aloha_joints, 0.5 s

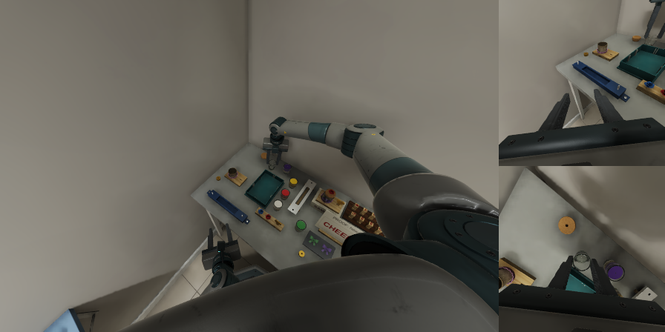R joints 62 37 -85 68 -107 70 -122, 672 -328 61, 0 0 -100, -42 -91 0, 44. L joints -14 15 -58 121 -51 -71 62, 373 39 78, 81 0 -58, 0 -100 0, 60. Torso joints 918. Base. Camera 126 -23 816, 58 -17 -79, -29 -96 0
[-0.248, 0.270, -1.004, 2.109, -0.885, -1.242, 1.082, 0.47, 1.077, 0.649, -1.490, 1.192, -1.865, 1.222, -2.133, 0.34, 0.918, 0.000, 0.000, 0.000]

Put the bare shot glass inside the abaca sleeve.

[-0.248, 0.271, -1.004, 2.110, -0.885, -1.242, 1.082, 0.47, 1.131, 0.663, -1.484, 1.295, -1.860, 1.298, -2.055, 0.30, 0.918, 0.000, 0.000, 0.000]
